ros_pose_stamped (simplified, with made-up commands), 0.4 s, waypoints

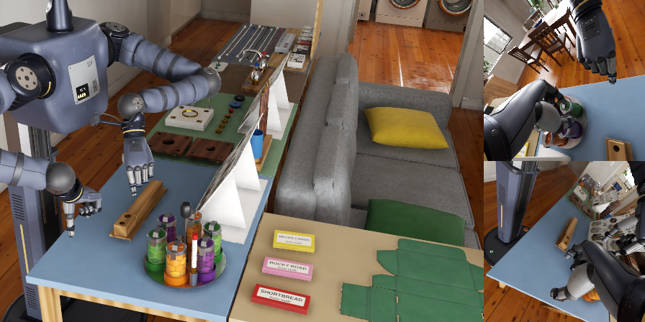R 280 -282 173, 0 0 -100, -15 99 0, 49, tips 15 2 124, 15 90 125, 7 44 75, -10 41 66, -21 39 59. L 356 -142 225, 1 0 -100, -62 78 -1, 18, tips 15 -24 125, 15 -69 126, 6 -44 74, -10 -40 66, -22 -39 59. Base. Camera 1057 -1274 1034, -29 83 -48, 93 36 7
right_pose: {position: {x: 0.2801, y: -0.2815, z: 0.1728}, orientation: {x: 0.076, y: -0.997, z: 0.000, w: 0.002}}
right_gripper: {position: 0.0495}
right_thumb: {thumb_x: 0.0151, thumb_y: 0.0025, thumb_z: 0.1241}
right_index: {index_x: 0.0151, index_y: 0.0903, index_z: 0.1251}
right_middle: {middle_x: 0.0065, middle_y: 0.0436, middle_z: 0.0745}
right_ring: {ring_x: -0.0097, ring_y: 0.0406, ring_z: 0.0658}
right_little: {little_x: -0.0214, little_y: 0.0389, little_z: 0.0593}
left_pose: {position: {x: 0.3557, y: -0.1425, z: 0.2248}, orientation: {x: -0.328, y: 0.945, z: -0.002, w: 0.004}}
left_gripper: {position: 0.0177}
left_thumb: {thumb_x: 0.0150, thumb_y: -0.0238, thumb_z: 0.1246}
left_index: {index_x: 0.0153, index_y: -0.0694, index_z: 0.1255}
left_middle: {middle_x: 0.0064, middle_y: -0.0436, middle_z: 0.0739}
left_ring: {ring_x: -0.0099, ring_y: -0.0405, ring_z: 0.0657}
left_little: {little_x: -0.0216, little_y: -0.0394, little_z: 0.0593}
base: {forward: 0.0000, left: 0.0000, turn_left: 0.000}

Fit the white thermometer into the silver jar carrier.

right_pose: {position: {x: 0.2805, y: -0.2814, z: 0.1727}, orientation: {x: 0.076, y: -0.997, z: 0.000, w: 0.002}}
right_gripper: {position: 0.0499}
right_index: {index_x: 0.0150, index_y: 0.0904, index_z: 0.1250}
right_middle: {middle_x: 0.0065, middle_y: 0.0437, middle_z: 0.0738}
right_ring: {ring_x: -0.0098, ring_y: 0.0406, ring_z: 0.0652}
right_little: {little_x: -0.0212, little_y: 0.0389, little_z: 0.0589}
left_pose: {position: {x: 0.3399, y: -0.1388, z: 0.2244}, orientation: {x: -0.328, y: 0.945, z: -0.001, w: 0.000}}
left_gripper: {position: 0.0175}
left_thumb: {thumb_x: 0.0149, thumb_y: -0.0240, thumb_z: 0.1246}
left_index: {index_x: 0.0151, index_y: -0.0695, index_z: 0.1255}
left_middle: {middle_x: 0.0063, middle_y: -0.0439, middle_z: 0.0734}
left_ring: {ring_x: -0.0100, ring_y: -0.0409, ring_z: 0.0651}
left_little: {little_x: -0.0213, little_y: -0.0393, little_z: 0.0590}
